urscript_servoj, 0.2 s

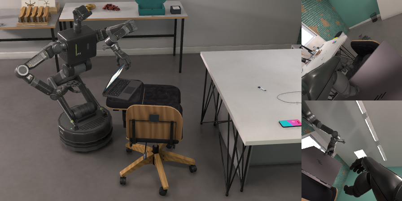R joints 26 76 -71 114 62 71 -13, 409 -245 847, 82 56 -11, 9 6 99, 52, tips 15 14 124, 21 80 126, 4 80 125, -12 81 122, -27 83 110. L joints 125 21 -102 96 72 -82 88, 575 54 986, 7 1 -100, -97 -21 -8, 58, tips 13 -11 124, 21 -84 126, 4 -85 125, -12 -85 122, -28 -87 109. Torso joints 184. Base. Camera 2528 -1398 2197, -63 57 -53, 66 75 1
servoj([0.4615, 1.3304, -1.2459, 1.9871, 1.0821, 1.2405, -0.2338]) # right
rq_move(118) # right
set_thumb([0.015, 0.014, 0.124]) # right
set_index([0.021, 0.080, 0.126]) # right
set_middle([0.004, 0.080, 0.125]) # right
set_ring([-0.012, 0.081, 0.122]) # right
set_little([-0.027, 0.083, 0.110]) # right
servoj([2.1778, 0.3748, -1.7787, 1.6719, 1.2561, -1.4364, 1.5348]) # left
rq_move(100) # left
set_thumb([0.013, -0.011, 0.124]) # left
set_index([0.021, -0.084, 0.126]) # left
set_middle([0.004, -0.085, 0.125]) # left
set_ring([-0.012, -0.085, 0.122]) # left
set_little([-0.028, -0.087, 0.109]) # left
set_torso([0.184])
set_base([0.000, 0.000, 0.0000])

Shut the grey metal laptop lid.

servoj([0.4627, 1.3354, -1.2442, 1.9932, 1.0838, 1.2403, -0.2345]) # right
set_thumb([0.015, 0.013, 0.124]) # right
set_index([0.021, 0.081, 0.126]) # right
servoj([2.1199, 0.3857, -1.8491, 1.5873, 1.1695, -1.3418, 1.5127]) # left
rq_move(108) # left
set_thumb([0.014, -0.015, 0.125]) # left
set_index([0.021, -0.085, 0.126]) # left
set_torso([0.183])
set_base([0.000, 0.000, -0.0002])
